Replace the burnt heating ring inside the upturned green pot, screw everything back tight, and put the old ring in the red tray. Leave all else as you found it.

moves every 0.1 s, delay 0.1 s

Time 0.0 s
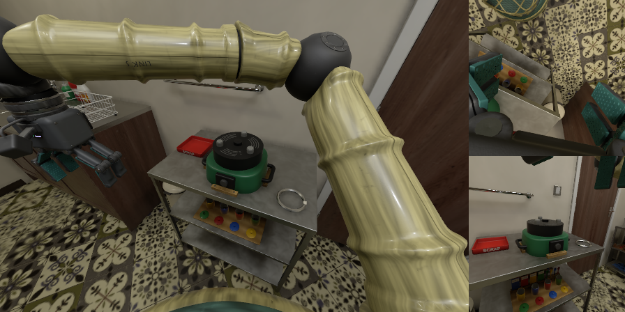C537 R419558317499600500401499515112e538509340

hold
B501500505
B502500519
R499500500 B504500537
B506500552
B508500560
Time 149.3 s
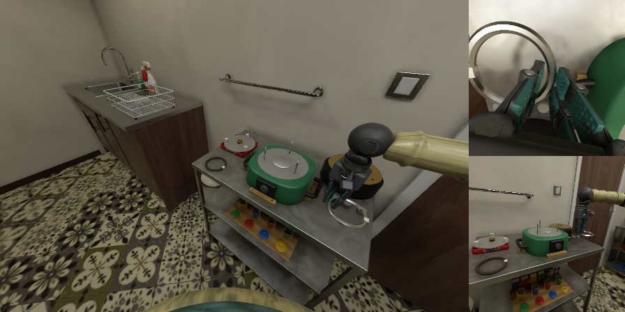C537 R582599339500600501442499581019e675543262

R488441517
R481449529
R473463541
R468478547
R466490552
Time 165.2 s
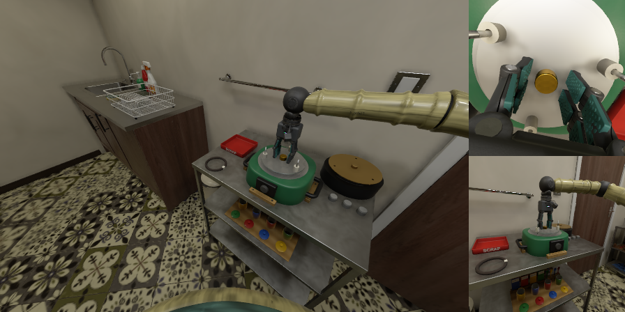C537 R551596389500600501422500562049e643530312

R500497499
R500483500
R500468500
R499462499
R499467499
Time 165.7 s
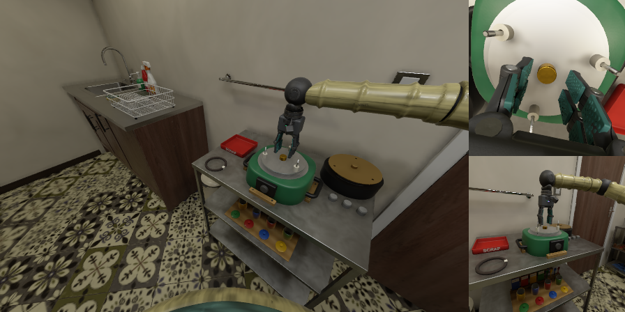C537 R551587389500600500422500562049e643527311

R500481501
R500494500
hold
hold
R512490499
R526482499
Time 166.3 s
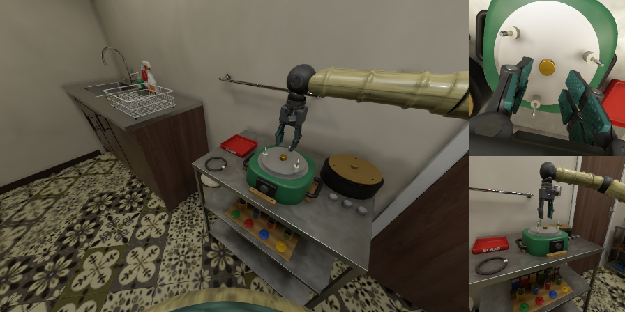C537 R551580389500600500422500562048e642523310

R542486497500500501500
R552496497
R557501497
R557500496e526516473
R556499496
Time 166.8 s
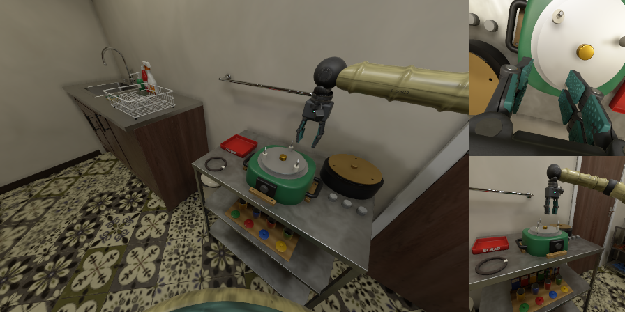C537 R577576388499600500422499562049e656528294

R556500497
R557501497
R556502496
R556507496
R553513497
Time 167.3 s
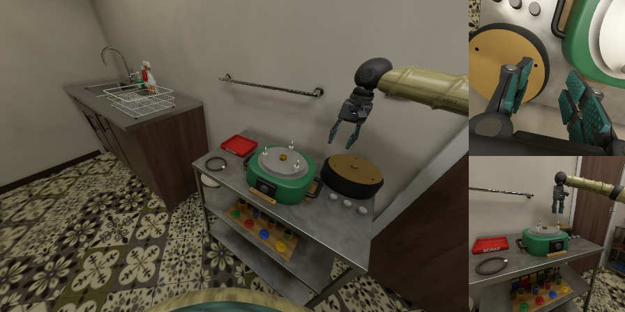C537 R608576386499600500422499562049e667536279

R547523498
R540533498
R525537499e510520489
R511535499e506517496
R502520500
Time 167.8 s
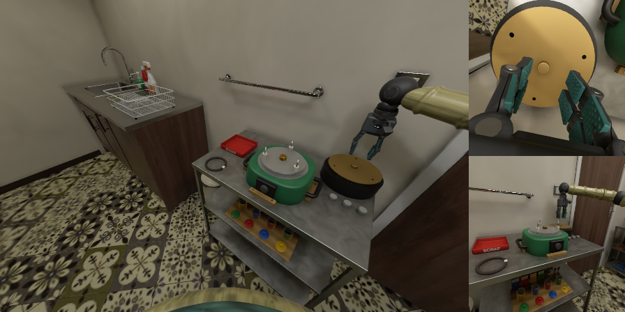C537 R629590385499600500422499562049e672544272

hold
R498499499
hold
R499502500
R499511500
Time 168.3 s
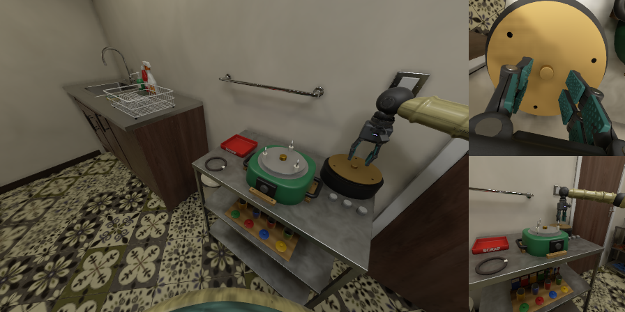C537 R630595384500600500422500562048e673546272

R499521500
R500521500
R500515499500500500460
R499507499500500500460
R499501500500500500460
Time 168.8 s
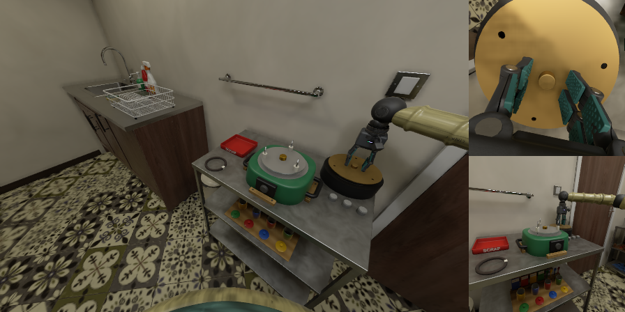C537 R629604384500600500422500562048e673548272

R500499500500500500465
R500499500
hold
hold
R499499500
hold
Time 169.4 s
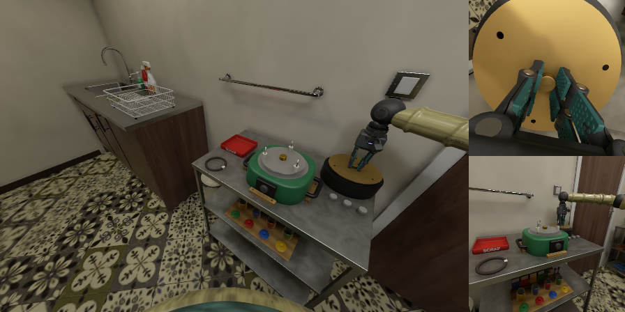C537 R630604384500600500422500562020e674549272

hold
hold
hold
R499498500
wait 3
R499486500
R498472500
R494456500
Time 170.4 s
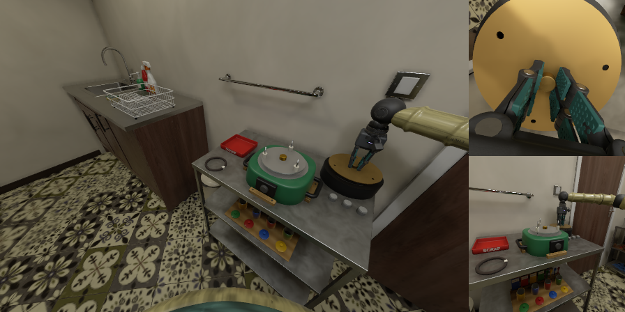C537 R629602384500600500422500562020e673548272

R487449500
R474451501
R461459502e488481516
R449474503e486485522
R443488504
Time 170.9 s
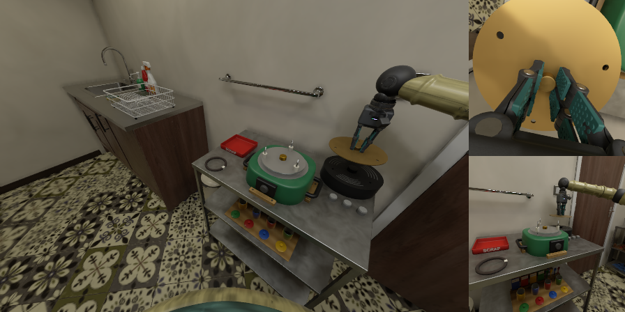C537 R619578385500600500422500562020e669538276

R441496504
R440498503
R440499503
R440499503
R440500504
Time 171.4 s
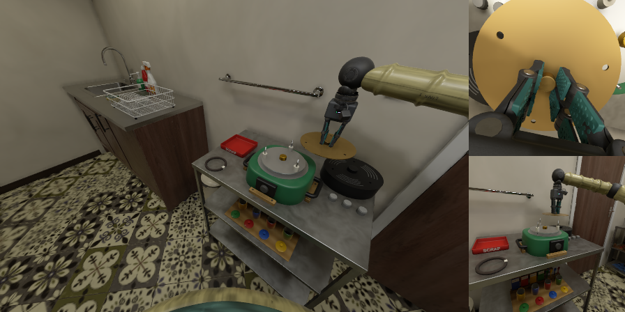C537 R587575387501600500422500562020e659529291

R440500504
R442500503e473490529
R447501502e474492527
R464509502e482497520
R482515502e492503511
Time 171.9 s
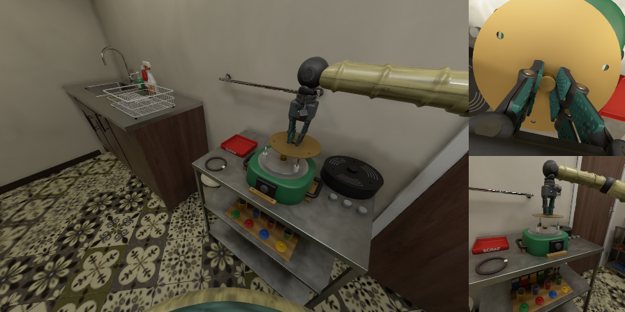C537 R556576389500600500422501562020e644522307

R494512501
hold
hold
hold
R500500499
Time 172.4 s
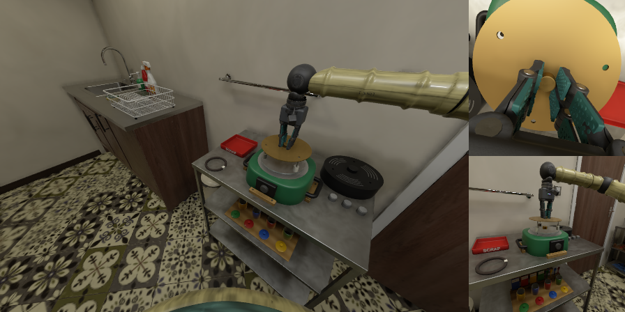C537 R551580389500600500422500562020e642523310

R500502499
R500503499
R500506500
R499508500
R499509500
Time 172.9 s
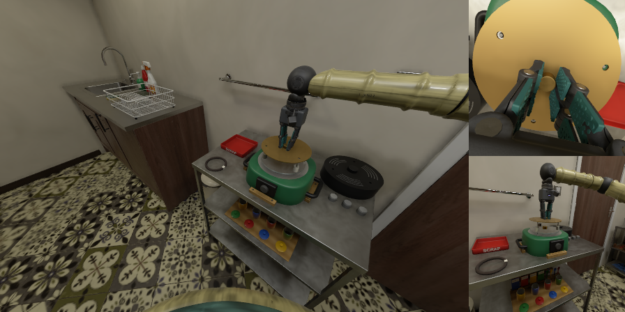C537 R551582389500600500422500562020e642524310

R500509500
R500509500
R500508500
hold
hold
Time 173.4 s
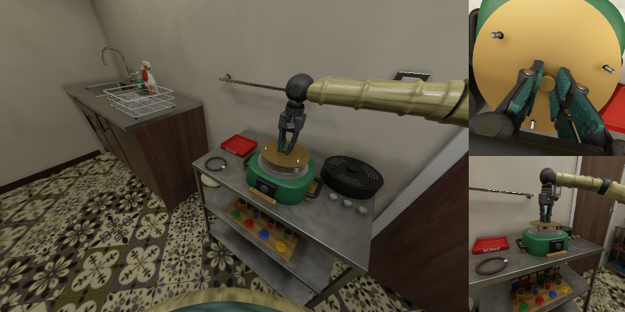C537 R551587389500600500422500562020e643526310

R499499499
hold
hold
hold
R500505500
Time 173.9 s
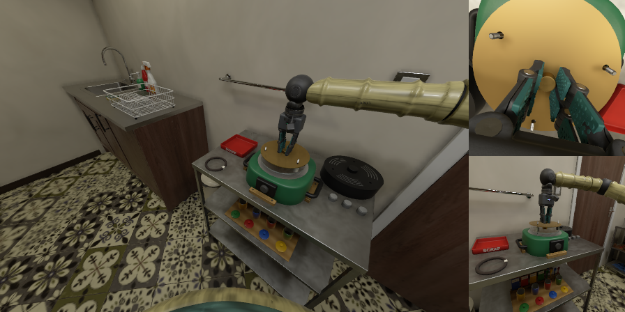C537 R551587389500600500422500562020e643526310

R500510500
R500508500
hold
hold
hold
R499500500500500500524
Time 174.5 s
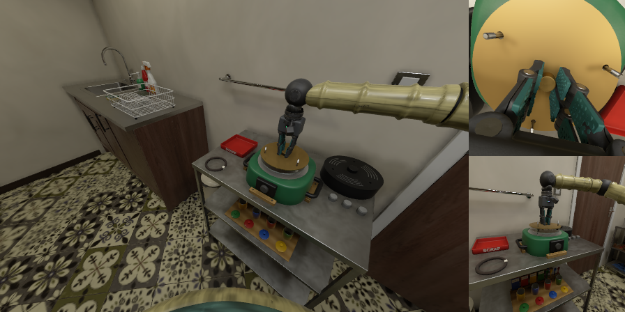C537 R551590389500600500422500562020e643527311

hold
hold
R500499500
R500497500
R500489500
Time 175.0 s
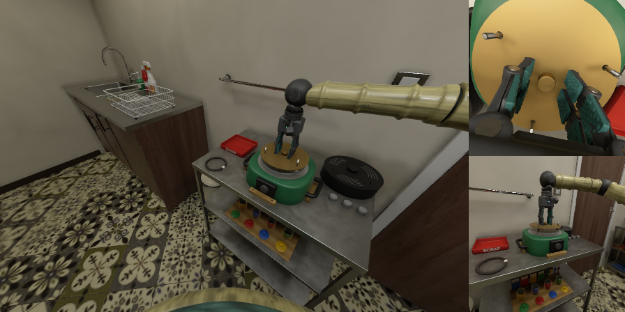C537 R551590389500600500422500562044e643527311

R499480500500500499504
R499476500
R499478500
R500488500
hold
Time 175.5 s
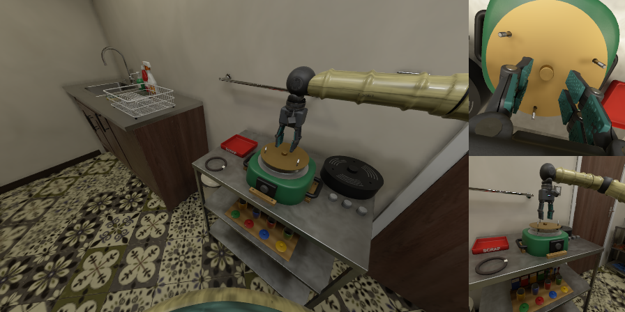C537 R551581389500600500422500562048e642523310

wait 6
R500500500
hold
hold
hold
R513491499500500500516
R528483498
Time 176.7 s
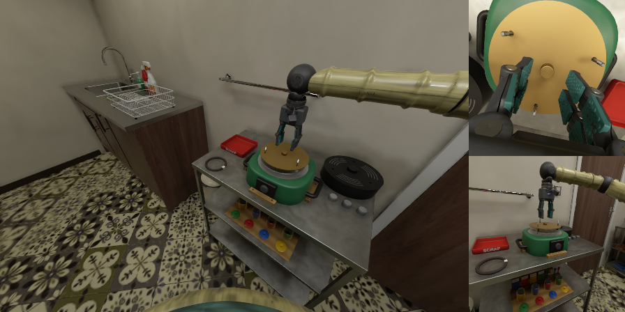C537 R551580389501600500422500562048e642523309

R544486496
R554496497
R559501497e530517471
R558500496
R557499496500500500500
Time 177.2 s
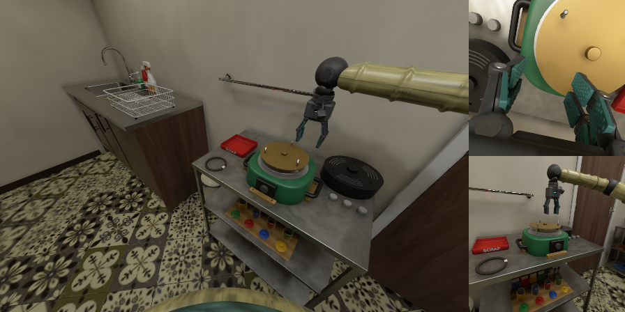C537 R576575388500600500422500562064e654527296

R558500497
R558502497
R559505497
R556511496
R552519497
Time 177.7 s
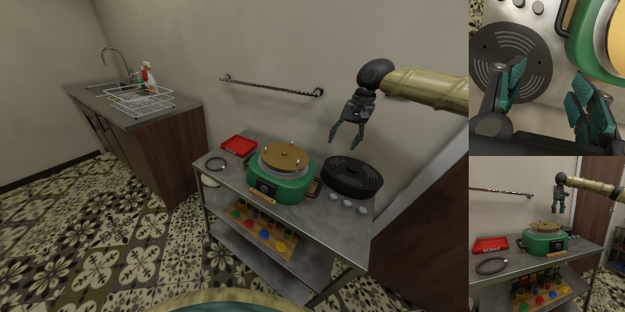C537 R608577386500600500422500562064e666535281

R544532498e514523483
R533542498
R520544499
R508537499
R500521499
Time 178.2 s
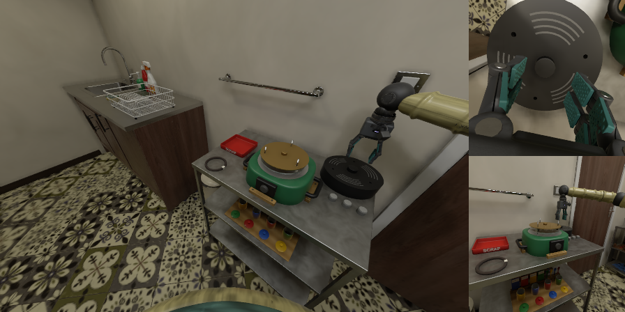C537 R629594384500600500422500562064e672545272

R499507500
hold
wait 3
R498499500
hold
R499499500
